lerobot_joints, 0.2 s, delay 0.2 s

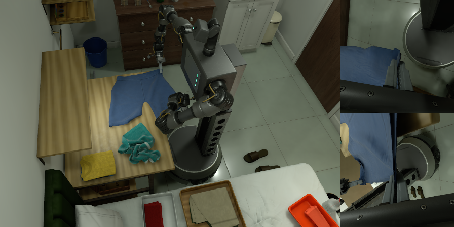R joints 15 81 -93 87 -3 41 -77, 166 -481 786, 9 72 -69, -12 -68 -72, 3. L joints 49 -9 -121 109 -50 -45 7, 109 -98 791, -16 -37 -92, 5 92 -38, 5. Torso joints 837. Base. Camera 634 982 2429, -21 -53 -82, -95 30 5
{"right_j1.pos": 14.7, "right_j2.pos": 81.1, "right_j3.pos": -93.3, "right_j4.pos": 86.6, "right_j5.pos": -3.4, "right_j6.pos": 40.6, "right_j7.pos": -76.8, "right_grip.pos": 3, "left_j1.pos": 48.9, "left_j2.pos": -8.9, "left_j3.pos": -120.8, "left_j4.pos": 108.5, "left_j5.pos": -49.7, "left_j6.pos": -45.4, "left_j7.pos": 6.8, "left_grip.pos": 4, "t1.pos": 837.1, "forward.pos": 0.0, "left.pos": 0.0, "turn_left.pos": 0.0}

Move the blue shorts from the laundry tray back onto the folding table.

{"right_j1.pos": 13.9, "right_j2.pos": 81.3, "right_j3.pos": -93.8, "right_j4.pos": 85.9, "right_j5.pos": -2.6, "right_j6.pos": 41.1, "right_j7.pos": -77.3, "right_grip.pos": 1, "left_j1.pos": 47.5, "left_j2.pos": -10.3, "left_j3.pos": -120.0, "left_j4.pos": 107.0, "left_j5.pos": -52.0, "left_j6.pos": -44.7, "left_j7.pos": 8.2, "left_grip.pos": 6, "t1.pos": 838.0, "forward.pos": -0.1, "left.pos": 0.0, "turn_left.pos": 0.0}
